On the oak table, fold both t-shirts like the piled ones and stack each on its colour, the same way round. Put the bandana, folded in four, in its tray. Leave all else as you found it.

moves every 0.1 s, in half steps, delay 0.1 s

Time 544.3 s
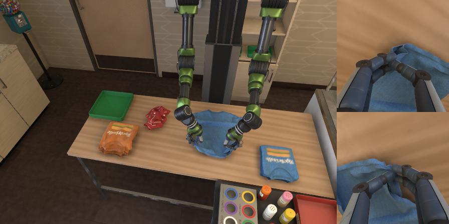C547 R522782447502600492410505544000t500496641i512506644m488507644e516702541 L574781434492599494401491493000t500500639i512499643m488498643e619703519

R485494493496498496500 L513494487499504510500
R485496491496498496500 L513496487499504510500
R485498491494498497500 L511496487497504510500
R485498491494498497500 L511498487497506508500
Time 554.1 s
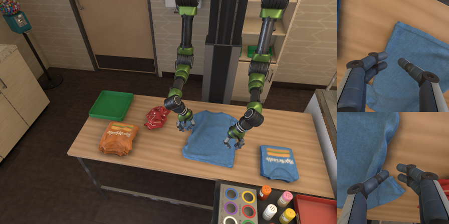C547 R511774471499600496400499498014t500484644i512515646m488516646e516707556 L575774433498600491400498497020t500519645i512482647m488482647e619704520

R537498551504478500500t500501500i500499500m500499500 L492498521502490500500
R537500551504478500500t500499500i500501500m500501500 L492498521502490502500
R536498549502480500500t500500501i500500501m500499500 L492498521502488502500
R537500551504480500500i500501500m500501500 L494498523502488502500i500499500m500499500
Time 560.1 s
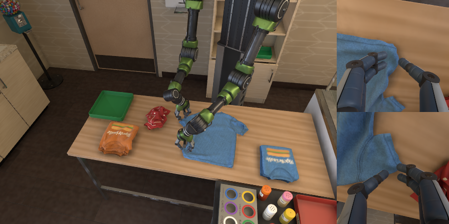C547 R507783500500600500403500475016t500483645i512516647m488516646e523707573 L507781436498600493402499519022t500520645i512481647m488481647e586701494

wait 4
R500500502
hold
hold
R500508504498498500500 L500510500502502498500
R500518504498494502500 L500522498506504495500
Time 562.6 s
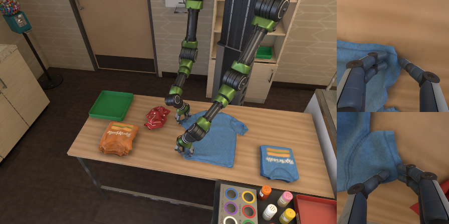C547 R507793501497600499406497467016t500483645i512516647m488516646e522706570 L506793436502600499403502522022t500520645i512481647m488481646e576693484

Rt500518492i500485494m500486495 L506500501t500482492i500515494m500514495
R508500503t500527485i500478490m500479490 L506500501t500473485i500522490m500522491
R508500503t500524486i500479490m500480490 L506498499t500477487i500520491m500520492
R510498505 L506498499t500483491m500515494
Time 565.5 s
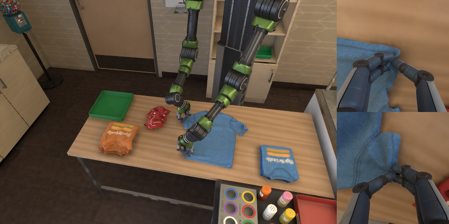C547 R508791503499600499405499469000t500497640i512505644m488505643e524707574 L508790435501600499403501522000t500505641i512493644m488494644e580696486

R501472516502506500500 L500476502
R503472516500508500500 L502474500
R508470517500508500500 L502474500
R512470517500510500500 L504474500
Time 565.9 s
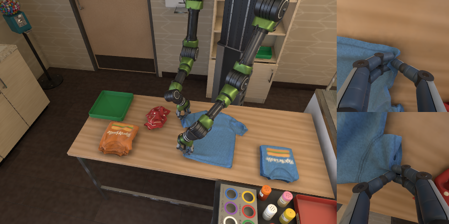C547 R508787505500600500404500472000t500497640i512505644m488505643e524708577 L508787435500600500403500522000t500505641i512493644m488494644e581697488

R514468517500510502500 L506474501
R518466517500512502500 L508472499
R520464518500514502500 L510472499
R524462516500514502500 L510472499
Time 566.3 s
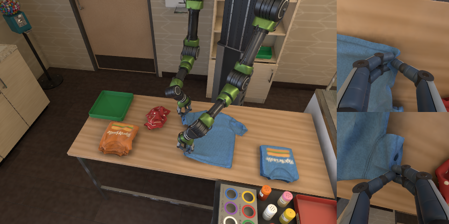C547 R510782507499600500403499477000t500497640i512505644m488505643e527708582 L508783435500600500403500522000t500505641i512493644m488494644e583698489

R526462518500516504500 L512474499
R527464516500516504500 L512474499
R521474514 L510480499
R513484509500506502500m500484492
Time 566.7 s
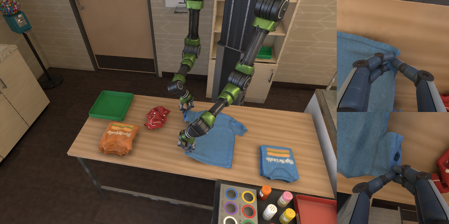C547 R514776510497600500401497486000t500497640i512505644m488505643e530709588 L510779434500600500403500522000t500505641i512493644m488494644e586700491

hold
Rt500518490
Rt500518489
Ri500482490
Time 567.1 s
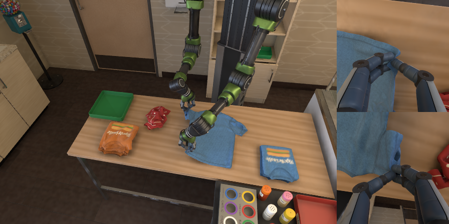C547 R515775511496600501401496488000t500497640i512505644m488505643e530709589 L511778434500600500403500522000t500505641i512493644m488494644e586700491

Rt500519489i500481490m500483491
hold
hold
Rt500519488 L500498502
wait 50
R502498500
R508490499500504502500 L500504502
R516484499500510504500 L498510502500500502500
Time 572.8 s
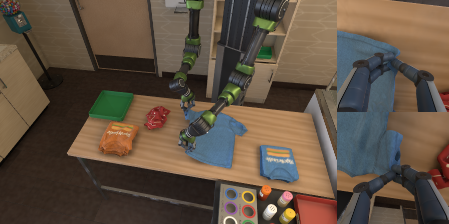C547 R515774511496600501401496488000t500498640i512505644m488505644e530709589 L510778434500600500403500522000t500505641i512493644m488494644e586700491

R524480498501512506500 L498514502
R528480500501514508500 L498516502502500504500
R532482497501514508500 L500514500503500506500
R534484497501516508500 L502512500501500506500
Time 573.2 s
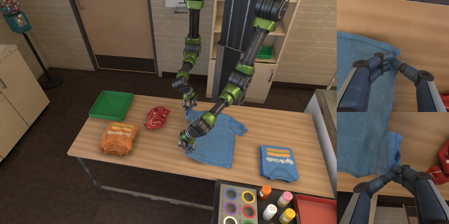C547 R519771510492600502400493495000t500498640i512505644m488505644e531709591 L510781434498600501403498522000t500505641i512493644m488494644e585699490

R536486495501516510500 L504510500501502508500
R538488495501516512500 L506508499501502508500
R540490494499516514500 L508508499501502510500
R544492494499516514500 L510508499503502512500
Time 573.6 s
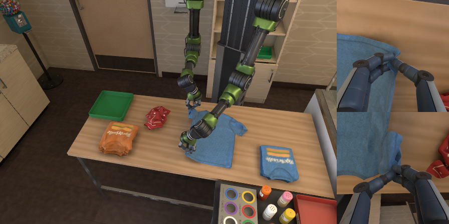C547 R525769509486599503401486504000t500498640i512505644m488505644e531709593 L510782434494600501403494523000t500505641i512493644m488494644e586700490

R546494496499518516500 L514506499503504512500
R548496494499518516500 L518506498503504514500
R548496494499518516500 L518504498501504514500
R547498492499518516500 L518504498501504516500
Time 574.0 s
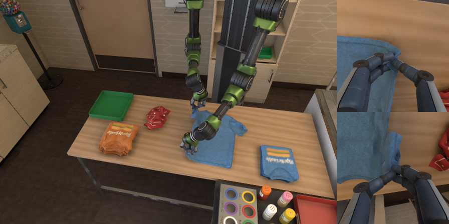C547 R532769508478597505403477513000t500498640i512505644m488505644e532709594 L512784434487599503404487525000t500505641i512493644m488494644e589700490

R547500492498518518500 L518504496503502514500
R549502492498518518500 L518504496503502514500
R549508492498518518500 L520504496503502514500
R551512491498518518500 L520504496503502516500
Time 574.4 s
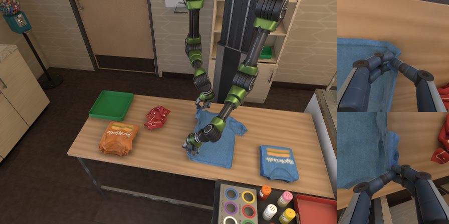C547 R539769506469595507408468523000t500498640i512505644m488505644e532709592 L515784433480598505406479526000t500505641i512493644m488494644e591701490

R551516489496518520500 L520504496503502516500
R551520489496518520500 L522502496504502518500
R549522492496516520500 L522504496503502516500
R547522492496516520500 L520504496501500516500
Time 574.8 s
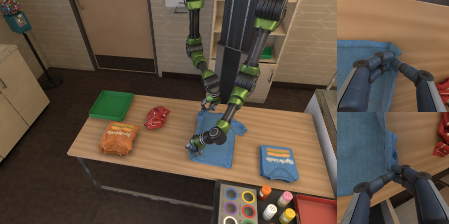C547 R545772505460591509414459531000t500498640i512505644m488505644e532709589 L518785432472596507408471526000t500505641i512493644m488494644e593702490

R543524492496516520500 L518506496501502516500
R541526492494516521500 L518506496501502516500
R539530492494516521500 L518508496503502516500
R537532493494514521500 L516510497503502516500
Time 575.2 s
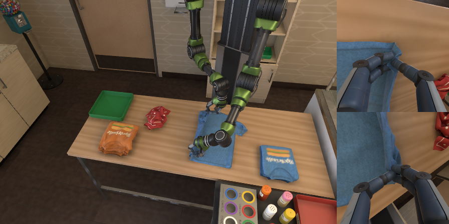C547 R552776503451586511422451539000t500498640i512505644m488505644e535709584 L520786431464593508411463527000t500504640i512493644m488494644e595702489

R536534493494514519500 L516510499503502514500
R532536495495512516500 L514512499501502514500
R528534496493512515500 L514512499501500512500
R524534498493510515500m500482491 L512512499501500512500
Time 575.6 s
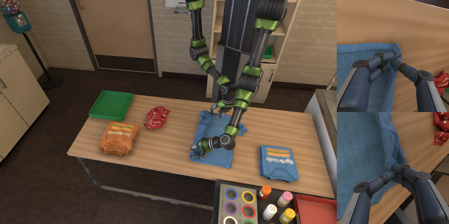C547 R558782501442580514432443547000t500498640i512505644m488505644e540708577 L523788431456589510415455527000t500504640i512493644m488494644e596701485

R520532498493510513500 L512512499503500510500
R516530501495510510500i500481490 L510510501503500508500
R512522501 L506508501
L502504502500500504500
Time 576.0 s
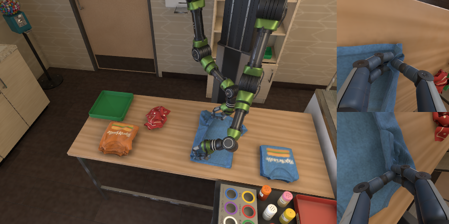C547 R561787501438577515439440552000t500498640i512504644m488505644e543706573 L524790430452587511417451526000t500504640i512493644m488494644e596699482

L502500502
R500500504498500500500
hold
hold
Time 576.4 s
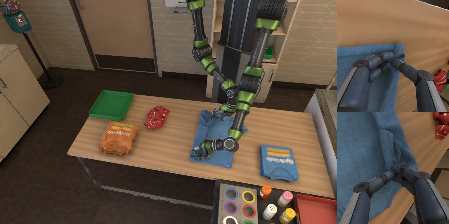C547 R561787501438577514439441552000t500498640i512504645m488505644e544706573 L525791430451586511418450526000t500504640i512493644m488494644e596699482

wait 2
L498498502
hold
L498498504
Lt500480488
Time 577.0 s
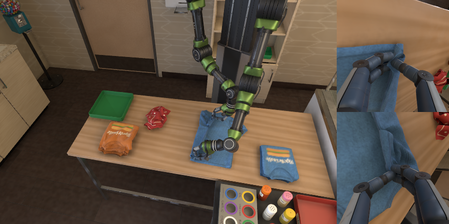C547 R561787501438577514439441552000t500498640i512504645m488505644e544706573 L524791430451586511418450526000t500504640i512493644m488494644e596699481

hold
hold
Li500519490
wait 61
R504502502 L502500502
R508506501500500498500
R512508501500500496500 L504500502
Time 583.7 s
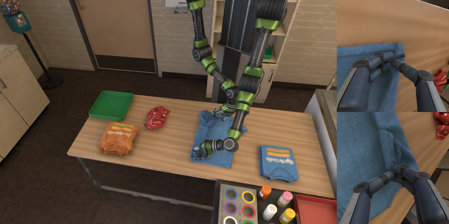C547 R561787501438577514439441552000t500498640i512504645m488505644e544706573 L525791430451586511418450526000t500504640i512493645m488494644e596699482

R512506501499500494500t500517490i500483491m500484492 L506500501t500482490i500518491m500516492
R510504501497500490500t500512494i500487494m500488495 L506500501500500498500t500484491i500516492m500514493
R508502499497500488500t500510496i500490495m500490496 L506498501500500496500t500485492
R506500499497500484500t500505498i500494497m500494498 L506496501497500492500t500490496i500511495m500509496
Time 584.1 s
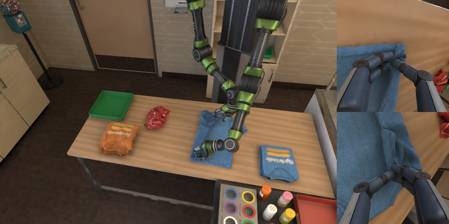C547 R563789501440579514437443553000t500497641i512504645m488505644e544706572 L525791430451587511417450526000t500504641i512493645m488494644e596699481

R504500500496500482500t500495502i500503500m500503500 L504494502497500490500t500503501i500500499m500498500
R502498500494500478500t500486504i500511501m500511502 L504494502497500486500t500513504i500492501m500490502
R502498500494500476500t500488504i500509501m500509502 L504494502497500484500t500514504i500492501m500491502
R502498498494500474500t500488503i500511502m500510502 L506494501496500482500t500514504i500490502m500490502
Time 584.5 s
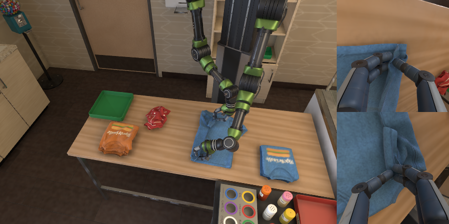C547 R564789500450586512431452554008t500487645i512512646m488512646e541707576 L526791430457590510414456527010t500514644i512487646m488487646e597700484

R504500498494500474500t500494501i500506501 L506494501494500480500t500506502i500494501m500494501
R504500496493500470500 L508496499494500476500
R506502495491500467500 L512498499494500472500i500499500m500499500
R507504491491500463500 L516498499493500466500
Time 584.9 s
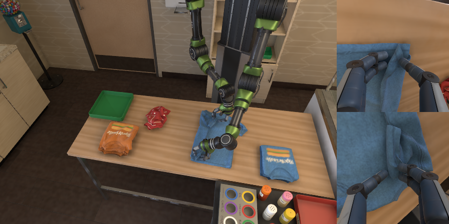C547 R565789499462592509425463555020t500481646i512518647m488518647e539708579 L528791429467594508410466528021t500520646i512481647m488481647e597701487

R509506489490500461500 L518498498491500463500
R513504485490502461500 L518498496491500463500
R515504483491502465500 L520498496491500467500
R518502480493500470500 L520498496494500472500
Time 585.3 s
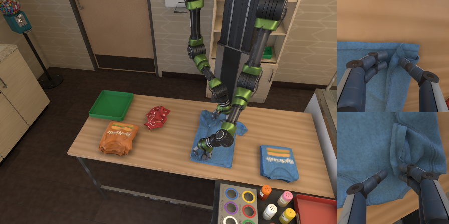C547 R567790497484599504419485557020t500481646i512518647m488518647e535709583 L531791429488599503405487529021t500520646i512481646m488481647e596702489

R520500478494500476500 L522498496494500480500
R524498476494500480500 L522496496497500484500
R526498474495500484500 L522496496497500488500
R526500476497500488500 L522494496
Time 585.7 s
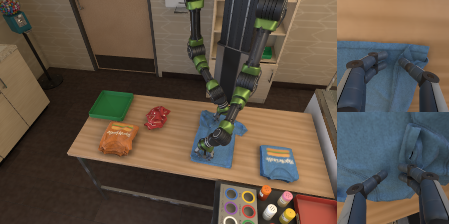C547 R571790493496600501418496557020t500481646i512518647m488518647e535708581 L535791427497600501404497529021t500520646i512481646m488481647e595702490

R526500480497500490500 L524494496497500494500
R525498484 L528492496
R525494488 L530492493
R523492492 L534490493
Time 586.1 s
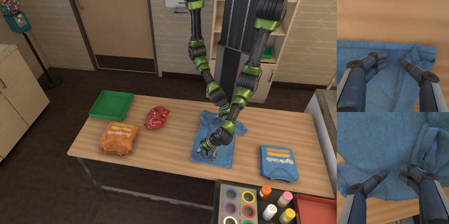C547 R575791489500600500418500557020t500481646i512518647m488518647e536708579 L538790427500600500404500529021t500520646i512481646m488481647e596703491

R524488494500500500500 L537486489t500499500m500501500
R522484494 L541484488
R522482494500502500500 L545482488
R520478496 L547478488500498500500
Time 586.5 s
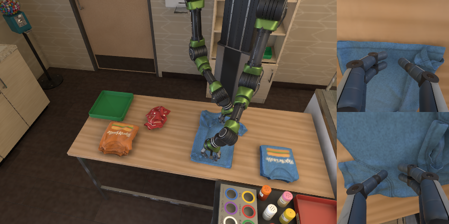C547 R579788488500600500418500558020t500481646i512518647m488518647e538708576 L545788424500600500404500529020t500519646i512481646m488482647e600704492

R518474496t500501500i500499500m500499500 L551476485i500501500
R518472498 L553474483
R516470499500502500500 L557472483t500499499
R514466499 L559470483500498498500t500499500i500501500m500501500
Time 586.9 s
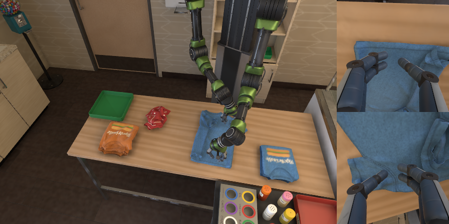C547 R581785487500600500419500558019t500482646i512517647m488517647e538707576 L552785422499600500404499529020t500519646i512482646m488482647e602704493

R512466499 L559470483
R510474499 L543478486
L526486494
R502494502
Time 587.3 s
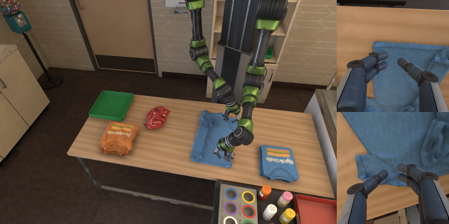C547 R583780486500600500419500559018t500482646i512517647m488517647e538707576 L561781419500600500404500528018t500518646i512483646m488483647e605705494

hold
L500498502
hold
R496498504t500501500i500499500m500498500 L494498505500502500500t500499500
R479498512t500504499i500496499m500496499 L471498515498510500500t500495498i500503499m500503499
R458498520t500503500i500497500m500497500 L444498527498520502500t500497500i500503500m500503500
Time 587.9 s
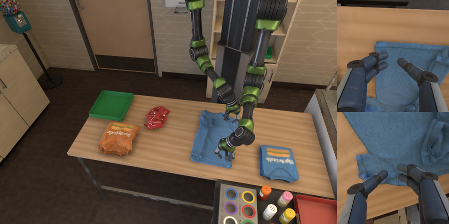C547 R583780487500600500419500559017t500482646i512517647m488516647e538708576 L561780419500600500404500528017t500517646i512483646m488483647e605705494

R440500527500498500500t500506498i500495498m500495498 L425498537496526502500t500495498i500503499m500503499
R434500528t500502500i500498500m500498500 L417498539494530501500t500489495i500508497m500508497
R434500528t500505499i500496499m500496499 L417498541494532501500t500499500i500501500m500501500
R438500526t500501501i500499501m500499501 L421498539494532501500t500494498i500505499m500505499
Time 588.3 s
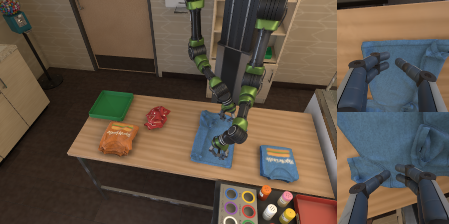C547 R576780490500600500419500558008t500487644i512512646m488512646e536708581 L551780423500600498408500539006t500511643i512487645m488487645e603705494

R442500525t500503499i500498499m500497499 L425498537496532500500t500504503i500499502m500499502
R446500525500498500500t500509496i500493497m500492497 L429498536496532500500t500499500i500501500m500501500
R448502525t500501500i500499500m500499500 L433498534496532500500t500491496i500508497m500508497
R450502523t500505498i500496499m500496499 L437498534494532501500t500498502i500503501m500503501
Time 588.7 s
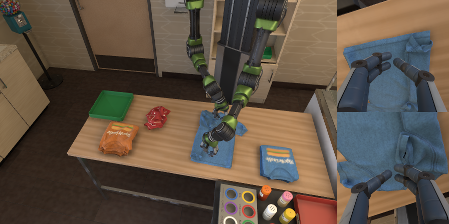C547 R565780494500600500418500558000t500493643i512508644m488507645e533709588 L538781429499600495418502556002t500509644i512489645m488490646e597704493

R454504520t500499503i500500502m500499502 L439500534494532501500t500501503
R456508520i500499501 L441504533494532499500t500502503i500500502m500501502
R458514520t500500502i500498501m500498501 L441510531494532499500t500499501i500504501m500504501
R459518518t500502501i500497501 L445514531496532498500t500492496i500506497m500506497
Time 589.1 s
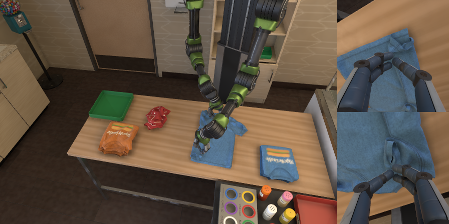C547 R558781496500600500418500557000t500493645i512507646m488506646e532709591 L529781434498600492427504568000t500507645i512492646m488492647e593703493

R465522515t500507497i500496499m500495498 L454520526496530498500t500481490i500514493m500514493
R473524512t500517491i500488494m500486494 L466520521496526500500t500473482i500521488m500521488
R483526510t500526482i500480488m500478488 L479524516498520500500t500479487i500517491m500517491
R491528507t500520488i500484492m500482491 L489526509500514500500t500487493i500511495m500511495
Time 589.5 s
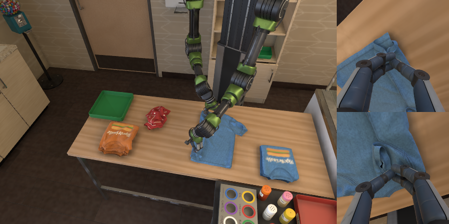C547 R553784499500600500418500557000t500497644i512504646m488503646e532709593 L521784438498599490440507579000t500500643i512497645m488497645e588700491

R494530503t500512493i500490495m500489494 L495528507500510500500t500495498i500505498m500505498
R498530502t500504498i500496499m500495498 L498530504500508500500t500501501i500500501m500499500
R498526502t500498500i500501500m500501500 L498526502500506500500t500504502i500498501m500498501
R500520502t500502499i500498499m500497499 L500520502i500498500
